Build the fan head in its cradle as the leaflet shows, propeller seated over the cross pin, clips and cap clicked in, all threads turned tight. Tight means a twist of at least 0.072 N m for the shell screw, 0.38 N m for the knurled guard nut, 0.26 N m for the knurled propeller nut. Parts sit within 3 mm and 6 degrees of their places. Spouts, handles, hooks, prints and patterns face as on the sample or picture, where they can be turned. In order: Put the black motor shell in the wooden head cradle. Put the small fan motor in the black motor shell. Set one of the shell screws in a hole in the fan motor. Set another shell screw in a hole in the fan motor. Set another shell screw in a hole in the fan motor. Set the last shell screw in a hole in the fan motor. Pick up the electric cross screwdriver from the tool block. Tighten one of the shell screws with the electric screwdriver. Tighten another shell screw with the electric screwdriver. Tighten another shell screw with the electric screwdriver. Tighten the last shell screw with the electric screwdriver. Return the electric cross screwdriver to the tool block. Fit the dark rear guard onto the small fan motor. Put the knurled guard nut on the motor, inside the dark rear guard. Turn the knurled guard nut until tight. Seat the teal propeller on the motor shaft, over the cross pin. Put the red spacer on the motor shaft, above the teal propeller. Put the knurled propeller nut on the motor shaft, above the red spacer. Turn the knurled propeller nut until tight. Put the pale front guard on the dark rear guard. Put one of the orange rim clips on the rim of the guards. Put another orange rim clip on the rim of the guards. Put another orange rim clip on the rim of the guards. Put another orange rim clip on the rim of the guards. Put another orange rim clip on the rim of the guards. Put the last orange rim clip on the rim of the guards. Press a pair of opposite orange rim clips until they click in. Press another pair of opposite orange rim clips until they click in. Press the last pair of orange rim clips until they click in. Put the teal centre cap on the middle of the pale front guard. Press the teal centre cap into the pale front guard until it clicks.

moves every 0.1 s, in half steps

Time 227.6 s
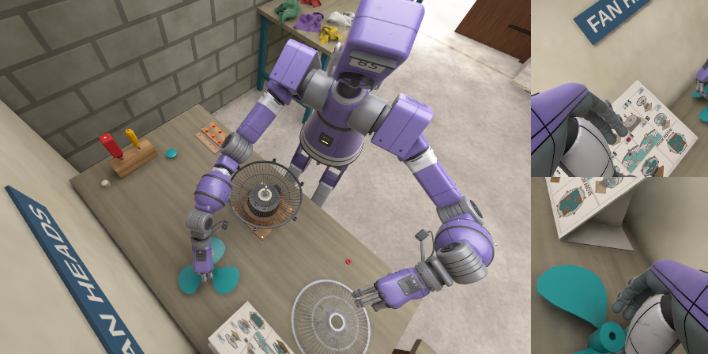C559 R465748296500600500505500400048t515515624i524578626m506578625r490540566e487687388 L576670266473596489588530537045t515484624i524423626m506423626r490460566e659668321

R498520500
R498518500
R500512500
hold
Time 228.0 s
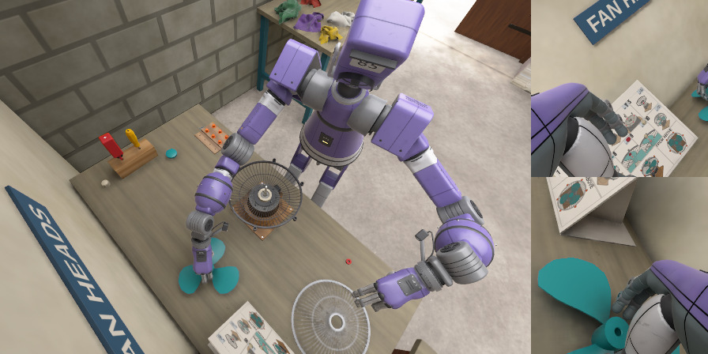C559 R465751296500600500504500400048t515515624i524578626m506578625r490540566e488687387 L576670266473596489588530537045t515484624i524423626m506423626r490460566e659668321

hold
Rt500501501i500498500m500499500
Rt500505501i500494500m500495500
Rt500505500
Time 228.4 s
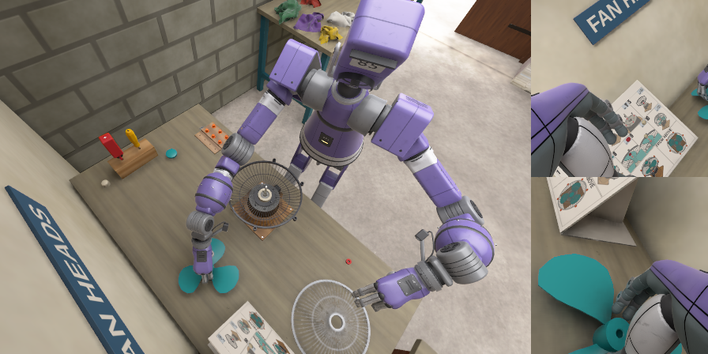C559 R465752296500600500504500400046t515516625i524576626m506577625r490540566e488687387 L576670266473596489588530537045t515484624i524423626m506423626r490460566e659668321

Rt500506500i500494500m500495500
Rt500505500i500493500m500495500
Rt500504500i500493500m500495500
Rt500505500i500493500m500495500
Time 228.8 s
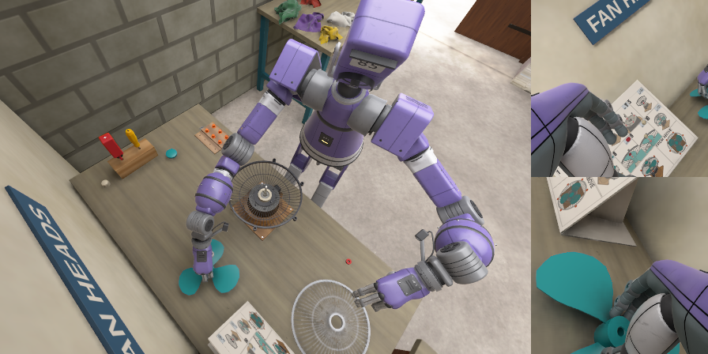C559 R465751296500600500504500400032t515522625i524568626m506570625r490540566e488687387 L576670266473596489588530537045t515484624i524423626m506423626r490460566e659668321

Rt500506500i500498500m500495500
Rt500501500m500494500
Rt500504499i500496499m500498499
Rt500509498i499492498m500496498r500500498
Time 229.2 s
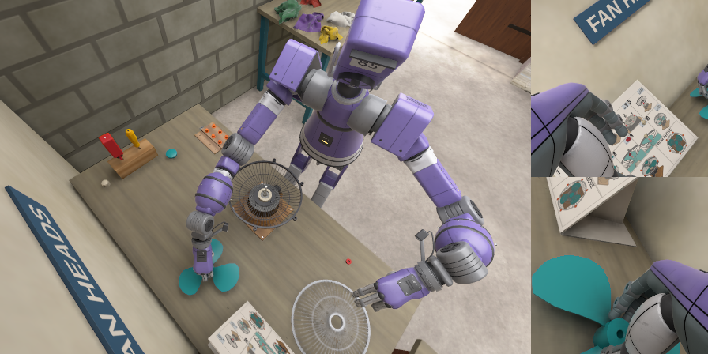C559 R465751296500600500504500400030t515522625i524566626m507568626r490540566e488687387 L576670266473596489588530537045t515484624i524423626m506423626r490460566e659668321

Rt501514497m500496498r500500497
R500500500t501513497
R500482500m499495498r500500497
R500456500r500500497
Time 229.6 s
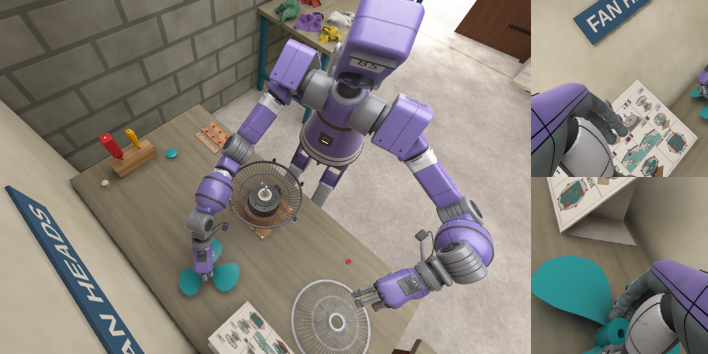C559 R465751296500600500504500400027t515524625i524564626m507568625r490541564e488688387 L576670266473596489588530537045t515484624i524423626m506423626r490460566e659668321

R500430500500506500500i499493498
R502416500500512500500r500500497
R508402499500520500500
R512392500500524500500t501514497m500494498r500501497
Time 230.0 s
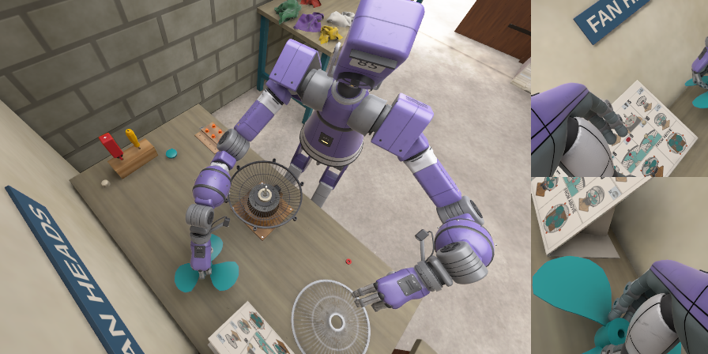C559 R465734296500600500496500400027t515524624i524564626m506568625r490541560e483687392 L576670266473596489588530537045t515484624i524423626m506423626r490460566e659668321

R525386502500526500500t501515497i499492498m500493498r500501497
R541390504502528500500t501516496
R556398508502528500500r500501498
R567404512500528500500
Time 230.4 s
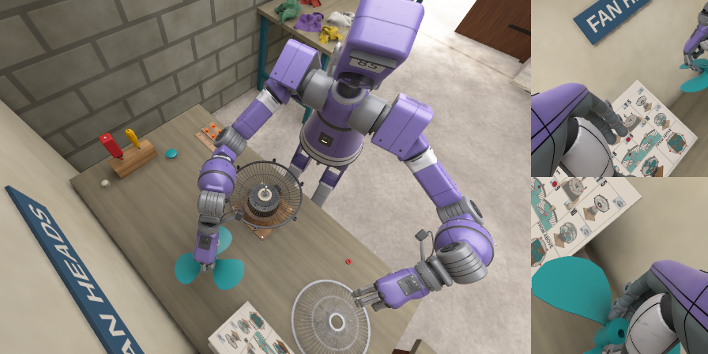C559 R473712297499600500477500403027t515525624i524564626m506568625r490542556e481685392 L576670266473596489588530537045t515484624i524423626m506423626r490460566e659668321

R565414517500524500500m500492497r499501499
R555430518502520498500
R536456513502514498500
hold
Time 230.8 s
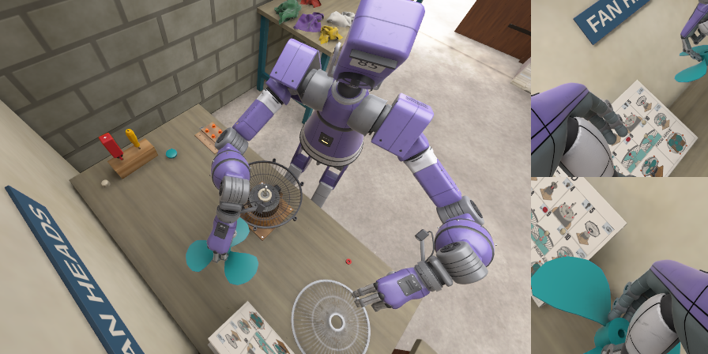C559 R484697300500600500462500407026t515525624i524564626m506568625r489543556e482683389 L576670266473596489588530537045t515484624i524423626m506423626r490460566e659668321

R504498501
R500500500
hold
hold
R509492507500484500500e487492508
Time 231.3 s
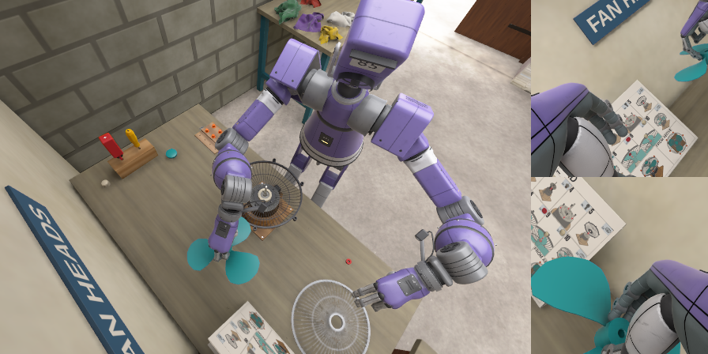C559 R484697300500600500462500408026t515525624i524564626m506568625r489543556e482683388 L576670266473596489588530537045t515484624i524423626m506423626r490460566e659668321

R516482514500470500500
R519480521502462500500
R522488523502460500500
R522492523502460500500
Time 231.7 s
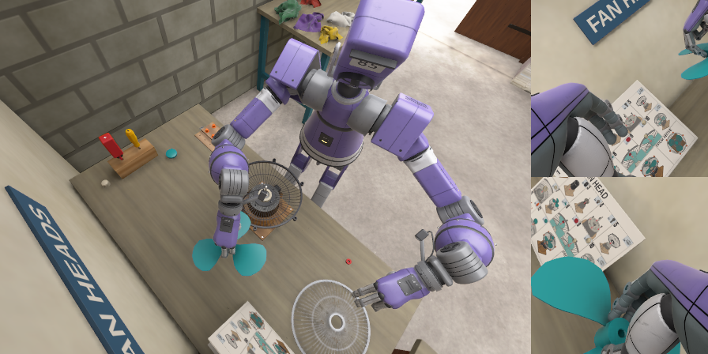C559 R488694304500600501485501401026t515525624i524564626m506568625r489543556e479682391 L576670266473596489588530537045t515484624i524423626m506423626r490460566e659668321

R524494523502460500500
R524496523502460500500
R524498525502460500500
R524496523500460500500
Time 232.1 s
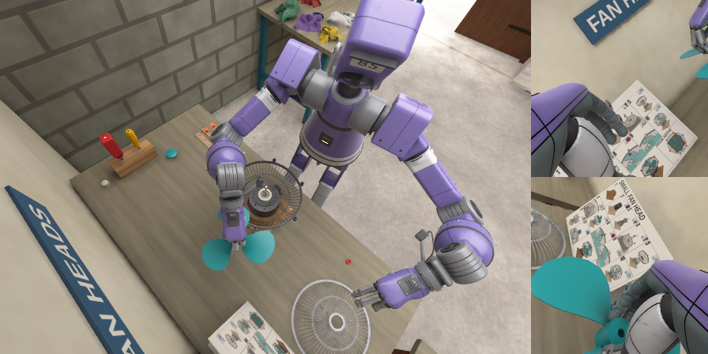C559 R493693309499600502513502401026t515525624i524564626m506568625r489543556e477682394 L576670266473596489588530537045t515484624i524423626m506423626r490460566e659668321

R524496523500460500500
R524498523502460500500
R524498525502460500500
R524498525502460500500
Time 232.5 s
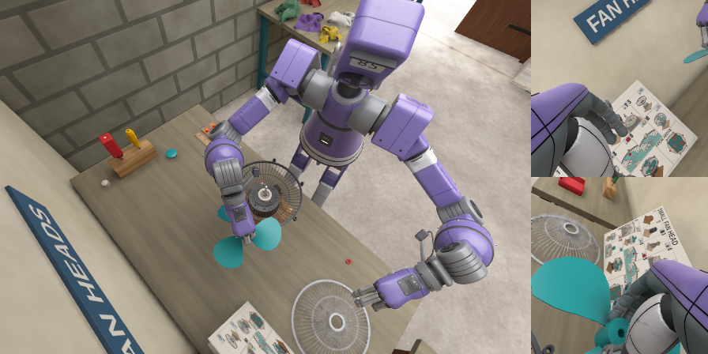C559 R498692314498600502541502409026t515525624i524564626m506568625r489543556e476681396 L576670266473596489588530537045t515484624i524423626m506423626r490460566e659668321

R524498523502462500500
R524500523502460500500
R524500523502460500500
R524498523500460502500
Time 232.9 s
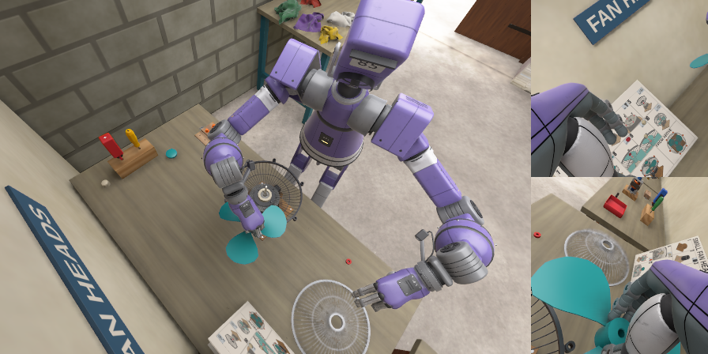C559 R503692318497600502565503424026t515525624i524564626m506568625r489543556e475681396 L576670266473596489588530537045t515484624i524423626m506423626r490460566e659668321

R524498523500460502500
R526498524500460500500
R526500524502460500500i498491497
R524500523502462500500
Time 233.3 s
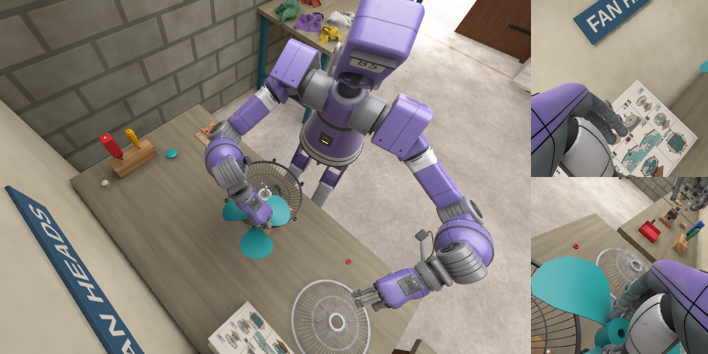C559 R508692323496600501583504445026t515525624i524564626m506568625r489543556e476680395 L576670266473596489588530537045t515484624i524423626m506423626r490460566e659668321

R524500523502460502500
R524500525500460502500e493486495
R524500525500460500500e490482498
R520500525500462500500e490480498
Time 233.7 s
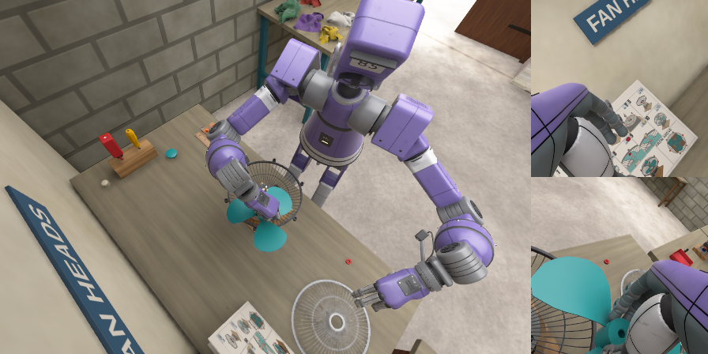C559 R512692328495600500596505471026t515524624i523564625m506568625r489543556e475678393 L576670266473596489588530537045t515484624i524423626m506423626r490460566e659668321

R522500525500460500500e491478495
R522498525500460502500e489476494
R522500525502460502500e489472494
R522500527502460500500e491474493
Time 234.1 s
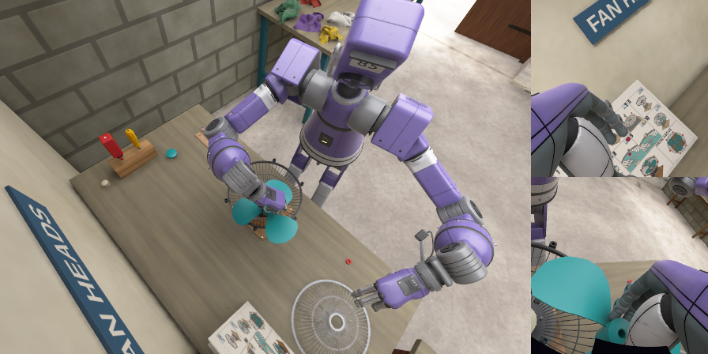C559 R516692333494600498600506495026t515524624i523564625m506568625r489543556e473673392 L576670266473596489588529537045t515484624i524423626m506423626r490460566e659668320

R520498527500460500500e491472495
R520502527500460500500e493476493
R520500525500462500500e493472491
R520500527500462500500e495474491
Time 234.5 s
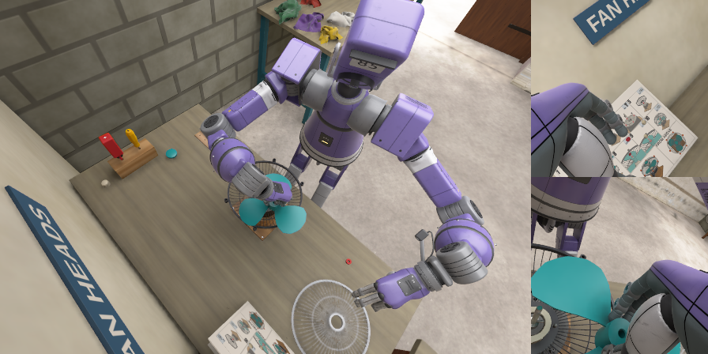C559 R521692339495600497596506527026t515524624i523564625m506568625r489543556e471668391 L576670266473596489588529537045t515484624i524423626m506423626r490460566e659668321

R518498528498460502500e495470493
R517500530500460502500e497472492
R513500530500460500500e495470493
R511502531500460500500e495474495
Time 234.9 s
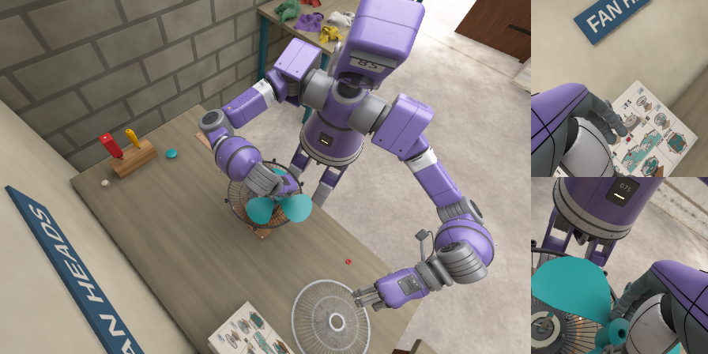C559 R524692344495600495587507550026t515524624i523564625m506568625r489543556e470662389 L576670266473596489588530537045t515484624i524423626m506423626r490460566e659668321

R507502531500460500500e493470497
R503502532500460500500e494470499
R495502533500460500500e490466501
R486502528500460500500e488460504
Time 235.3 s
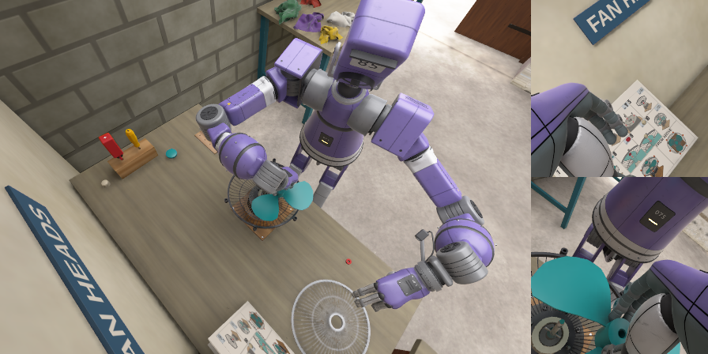C559 R525692351496600493569507572026t515524624i523564625m506568625r489543556e469656389 L576670266473596489588530537045t515484624i524423626m506423626r490460566e659668321

R479502523500462500500e491462505
R475502520498462500500e491462505
R471504521498460500500e491458507
R473508520500460502500e493456505
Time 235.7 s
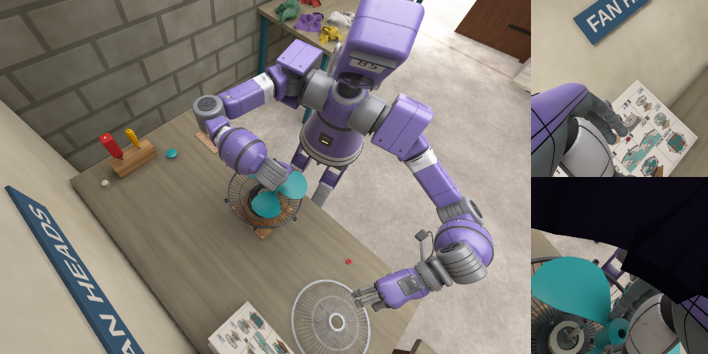C559 R521693355498600491546508588026t515524624i523564625m506568625r489543556e467648390 L576670266473596489588530537045t515484624i524423626m506423626r490460566e659668321

R472508518500460502500e495456505
R476516516500462500500e497474505
R480518513500466500500e497484505
R489512508500478500500e500490502
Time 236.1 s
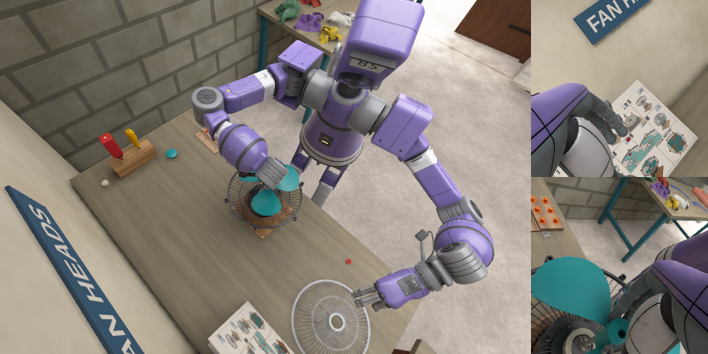C559 R515696359501600491518509598026t515524624i523564625m506568625r489543556e466641391 L576670266473596489588530537045t515484624i524423626m506423626r490460566e659668321

hold
hold
R500500500
R500500500
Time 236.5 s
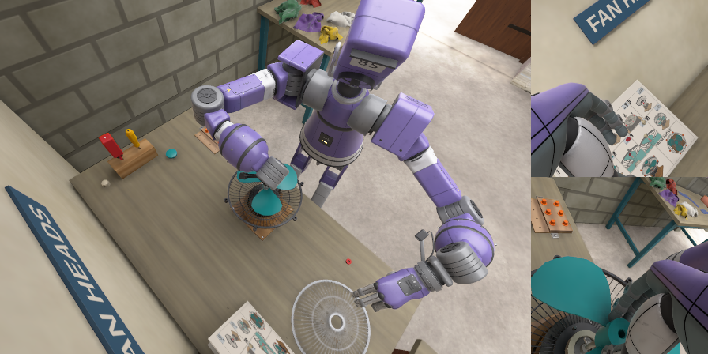C559 R515697360501600491514509599026t515524624i523564625m506568625r489543556e466641391 L576670266473596489588530537045t515484624i524423626m506423626r490460566e659668321

R498506502498502500500
R497512505
R497514505
R498514500
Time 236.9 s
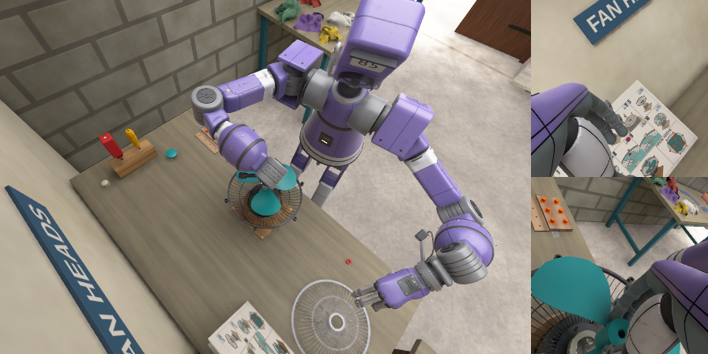C559 R514698360501600490515509598026t515524624i523564625m506568625r489543556e466642392 L576670266473596489588530537045t515484624i524423626m506423626r490460566e659668321

hold
hold
R500500500
hold
R500502500
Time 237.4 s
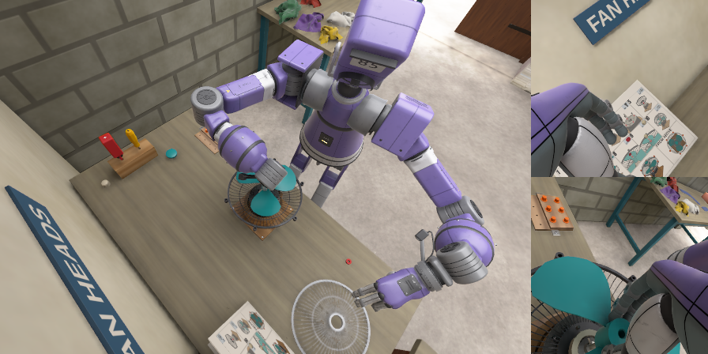C559 R514700360501600490515509598026t515524624i523564625m506568625r489543556e466643392 L576670266473596489588530537045t515484624i524423626m506423626r490460566e659668321

R500518500500500498500
R500536500
R498552502
R500554502
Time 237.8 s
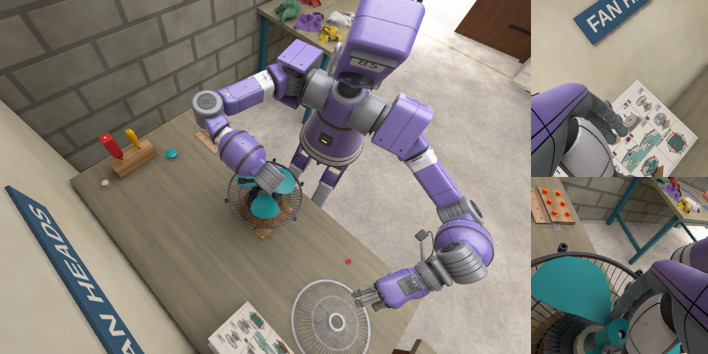C559 R514707360502600490515509598026t515524624i523564625m506567625r489543556e466646392 L576670266473596489588530537045t515484624i524423626m506423626r490460566e659668321

R500544500
R500526500
R500512500
hold
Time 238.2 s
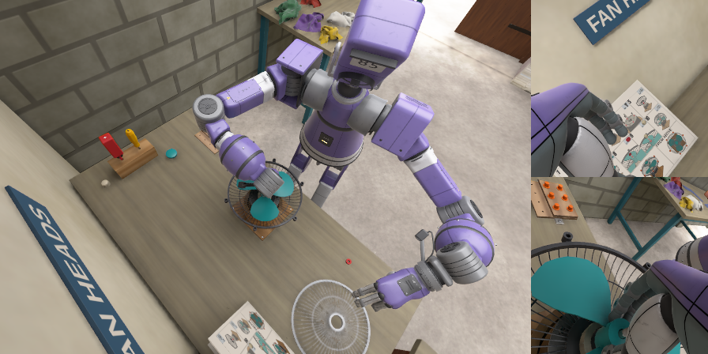C559 R514712360502599490515509598026t515524624i523564625m506567625r489543556e466650392 L576670266473596489588530537045t515484624i524423626m506423626r490460566e659668321

hold
Rt501512497i500494498m500494498 L505530509502506498500t500497500i500504500m500503500
Rt500504499i500498499m500498499 L513562522503514493500t500495500i500506500m500506500
Rt500499500i500501500m500501500 L519586530503518491500t500495500
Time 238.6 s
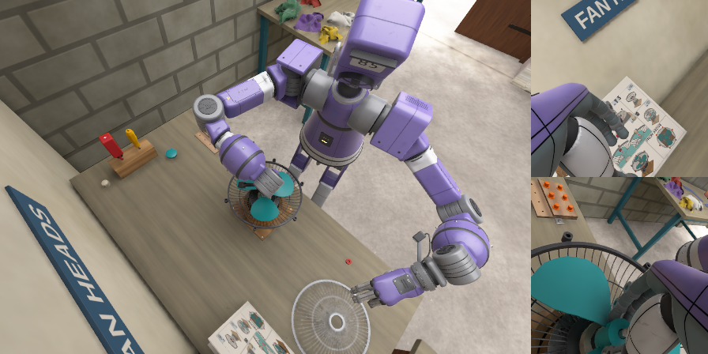C559 R514712360502599490515509598028t515523624i524564625m506568625r489543556e466650392 L578678269475596491591527532038t515481624i524428626m506427626r490460566e661669323

Rt500499500i499502500 L523594533503520491500t500495500
Rt500499500i499502500m500502500 L523598535502522490500t500493499i499505499m500504499r500500499
R500496500t500498500i500502500m500503500 L524600537502522490500t500499500i500501500m500501500r501500500
R500472500t500495500i500507500m500506500r500499502e498478498 L526596539502522490500t499500500r501500500
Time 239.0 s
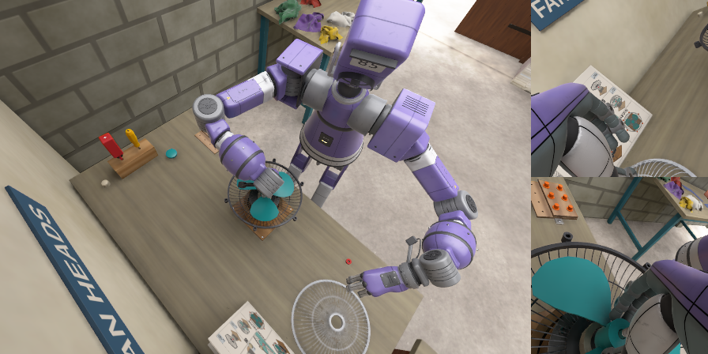C559 R514712360502599490515509598032t514521624i523566625m506570625r489543556e466650392 L582696275480598496596521520029t515475624i523432625m506431625r490460566e665675330

R498448500500502500500t500494500i500510500m500506500r500499505 L531596542502522490500t500501500r500500501
R494440499500512500500t501497500i500508500m500504500 L533592546501522490500i500499500
R488448498502524500500t501500500r501499505 L535590547501522490500
R477456495502534500500r501499505 L538588551501522490500
